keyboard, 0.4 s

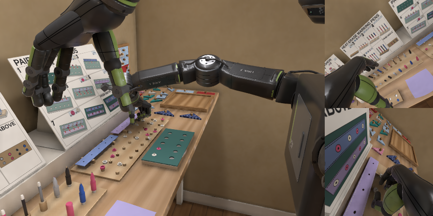R -104 419 961, 0 100 0, 42 0 91, 8, tips 18 30 106, 18 64 108, 7 43 74, -10 41 66, -21 39 60. L -105 108 334, 0 100 0, 94 0 -33, 96, tips 15 12 123, 21 -106 124, 4 -106 125, -13 -107 122, -28 -104 102. Base. Camera 435, 0 34 94, 100 0 0

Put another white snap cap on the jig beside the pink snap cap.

R> d1 f10
